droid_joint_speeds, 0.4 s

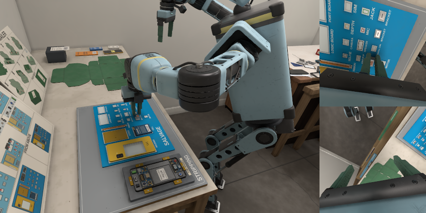R joints 139 0 -85 81 -67 98 -96, 425 77 271, 0 0 -100, 0 100 0, 110. L joints -33 97 49 120 -91 75 -9, 395 414 38, 5 -6 -100, -70 -71 1, 13. Torso joints 417. Base. Camera 50 990 518, 32 -77 -56, -91 -42 5

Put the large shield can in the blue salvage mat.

[0.00, 0.00, 0.00, 0.00, 0.00, 0.00, 0.00, 0.00, -0.03, 0.01, -0.03, 0.00, -0.06, -0.08, 0.02, 0.90, 0.000, 0.000, 0.000, 0.000]
